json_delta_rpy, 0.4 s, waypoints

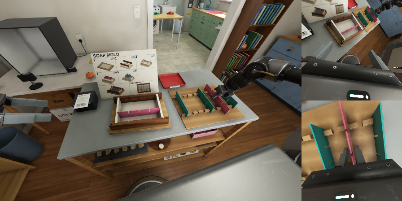R 489 -584 49, 35 -2 -94, -7 -100 0, 22. L 397 227 311, 23 -75 -63, -82 -50 29, 110. Base. Camera 126 -22 560, 65 -19 -74, -28 -96 0

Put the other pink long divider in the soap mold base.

{"right": {"position": {"x": 0.2, "y": 0.1, "z": 0.4}, "rotation": {"roll": -0.1, "pitch": 0.3, "yaw": 0.1}, "grip": 0.00}, "left": {"position": {"x": 0.0, "y": -0.2, "z": 0.3}, "rotation": {"roll": 0.0, "pitch": 0.0, "yaw": -0.1}}}
